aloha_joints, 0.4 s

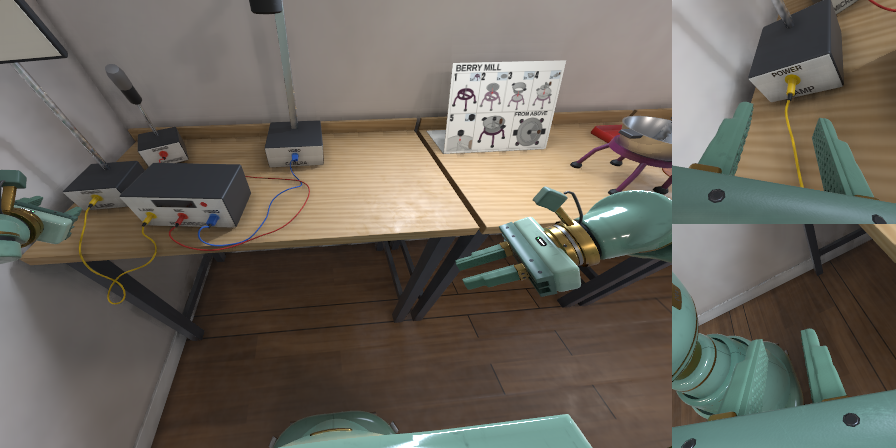R joints 87 95 -93 129 -61 59 -82, 333 -250 134, 7 81 -59, 97 -18 -14, 29. L joints 82 85 -92 102 24 -48 -123, 570 570 134, 83 39 -41, 4 -77 -64, 50. Torso joints 305. Base. Head -5 48. Camera 157 -7 479, 67 -6 -74, -9 -100 0
[1.437, 1.478, -1.603, 1.787, 0.421, -0.835, -2.149, 0.45, 1.516, 1.664, -1.630, 2.259, -1.072, 1.038, -1.423, 0.26, 0.305, 0.000, 0.000, 0.000, -0.091, 0.839]

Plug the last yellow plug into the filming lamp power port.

[1.443, 1.501, -1.596, 1.822, 0.441, -0.852, -2.160, 0.45, 1.516, 1.665, -1.629, 2.260, -1.073, 1.038, -1.422, 0.26, 0.305, 0.000, 0.000, 0.000, -0.090, 0.839]
